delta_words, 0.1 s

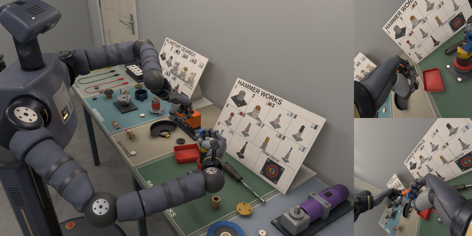R 76 621 891, -52 2 86, 85 7 52, 18, tips 14 30 124, 24 63 125, 6 63 125, -10 43 56, -22 42 51. L 7 661 1044, 0 100 0, -86 0 -51, 0, tips 18 -37 106, 20 -53 108, 6 -45 63, -10 -43 56, -22 -42 51. Base. Camera 836, -1 53 85, 100 2 0

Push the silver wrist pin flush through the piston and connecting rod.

R right 6 away 4 tipnear 4 tipleft 6 close 15t503526491i498487495m499488494r500500500l500500500 L right 0t502489495i501511493m500500500r500500500l501500500 B500500500
